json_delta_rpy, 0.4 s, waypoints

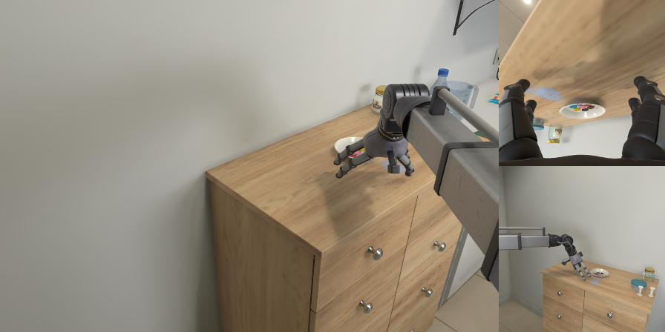R 407 -782 902, 20 -42 -88, 91 42 1, 126, tips 18 -84 141, 18 84 141, -18 84 141, -18 -83 141. Camera 333 133 1424, 35 -79 -51, -92 -39 -2

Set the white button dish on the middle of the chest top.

{"done": true}
